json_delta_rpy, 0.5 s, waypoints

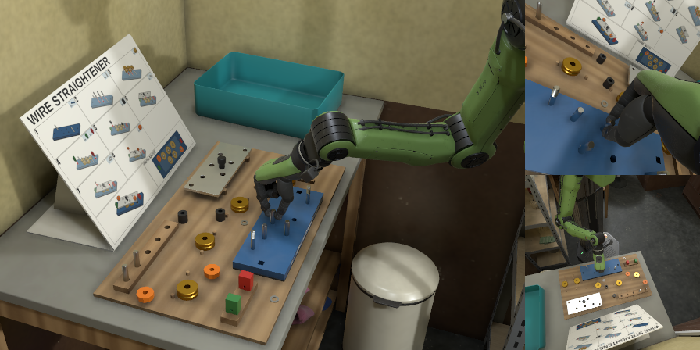R 432 -333 54, 0 0 -100, 78 -62 0, 0, tips 15 35 124, 16 56 126, 7 45 63, -10 42 56. Base. Camera 621 657 808, -14 -82 -55, -99 15 2

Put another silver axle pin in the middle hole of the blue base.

{"arm": {"position": {"x": 11.2, "y": 3.8, "z": 32.9}, "grip": 0.13, "thumb": {"thumb_x": -0.2, "thumb_y": -7.9, "thumb_z": 0.2}, "index": {"index_x": -1.1, "index_y": 9.5, "index_z": -1.0}, "middle": {"middle_x": 0.0, "middle_y": -1.5, "middle_z": 3.0}, "ring": {"ring_x": 0.0, "ring_y": -1.0, "ring_z": 3.5}}, "base": {"forward": 0.0, "left": 0.0, "turn_left": 0.1}}
